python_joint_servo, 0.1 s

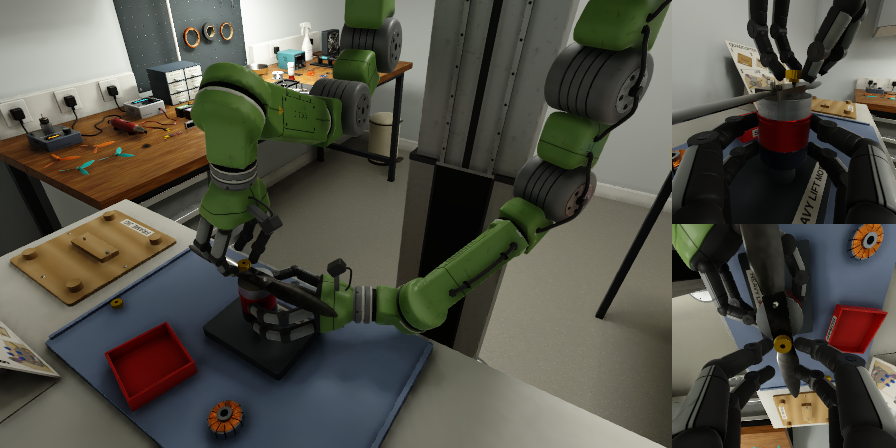R joints -8 -17 66 64 102 155 124, 468 -189 164, -2 -19 -98, 99 -12 0, 22, tips 18 -19 147, 18 19 146, -18 19 147, -18 -19 147. L joints -27 0 -7 76 131 -44 -24, 466 -147 86, 51 -86 0, -86 -51 0, 49, tips 18 32 146, 18 -33 146, -18 -34 146, -18 33 146. Torso joints 833. Base. Camera 784 212 549, -69 -46 -56, -56 83 0
right.servo_j([-0.147, -0.296, 1.147, 1.122, 1.777, 2.706, 2.173])
right.gripper.move(0.022)
right.move_thumb(0.018, -0.019, 0.147)
right.move_index(0.018, 0.019, 0.146)
right.move_middle(-0.018, 0.019, 0.147)
right.move_ring(-0.018, -0.019, 0.147)
left.servo_j([-0.466, -0.007, -0.116, 1.327, 2.287, -0.770, -0.425])
left.gripper.move(0.049)
left.move_thumb(0.018, 0.032, 0.146)
left.move_index(0.018, -0.033, 0.146)
left.move_middle(-0.018, -0.034, 0.146)
left.move_ring(-0.018, 0.033, 0.146)
torso.move(0.833)
base.move(0.000, 0.000, 0.000)

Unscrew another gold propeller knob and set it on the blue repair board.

right.servo_j([-0.147, -0.297, 1.145, 1.124, 1.779, 2.704, 2.168])
right.gripper.move(0.015)
right.move_thumb(0.018, -0.014, 0.147)
right.move_index(0.018, 0.015, 0.146)
right.move_middle(-0.018, 0.015, 0.147)
right.move_ring(-0.018, -0.015, 0.147)
left.servo_j([-0.466, -0.008, -0.116, 1.327, 2.288, -0.771, -0.425])
left.gripper.move(0.034)
left.move_thumb(0.018, -0.001, 0.133)
left.move_index(0.020, 0.014, 0.125)
left.move_middle(-0.017, 0.014, 0.124)
left.move_ring(-0.017, -0.013, 0.125)
